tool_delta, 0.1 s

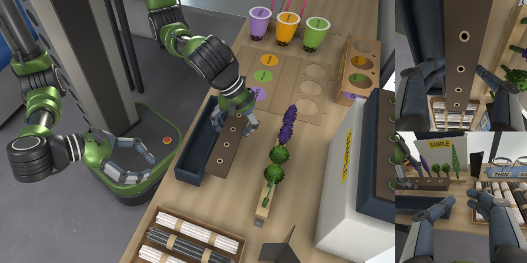R -131 570 329, 91 37 -19, -21 0 -98, 21, tips 0 -19 145, 12 18 147, -12 18 147. L 83 633 482, 0 100 -1, 93 -1 -37, 52, tips 0 34 145, 12 -34 147, -12 -35 146. Base. Camera 1524, -2 80 60, 100 3 0

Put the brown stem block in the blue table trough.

R500500500500500500501t500500500i500500500m500500500 L500443495500500500485t500484497i500514498m500514497 B500500500
